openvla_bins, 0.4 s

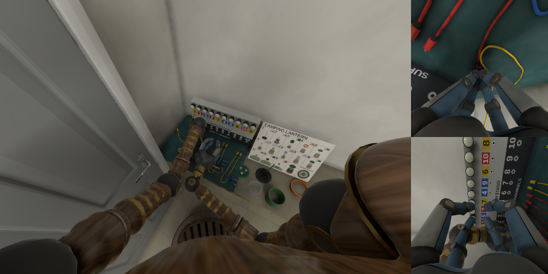R 54 40 869, 44 -73 52, -64 16 76, 36, tips 0 -28 179, 27 0 179, 0 28 179, -28 0 179. L -85 -13 1136, -16 26 95, -35 89 -30, 0, tips 0 9 182, 9 -2 183, -1 -9 183, -9 1 183. Base. Head -10 54. Camera 946, 0 -58 -81

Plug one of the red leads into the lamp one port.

128 128 128 128 128 128 47 128 128 128 128 128 128 128 128 128 128 128 128 127 125 124 128 128 128 0 128 128 128 128 128 128 128 128 128 128 128 128 128 128 128 128 128
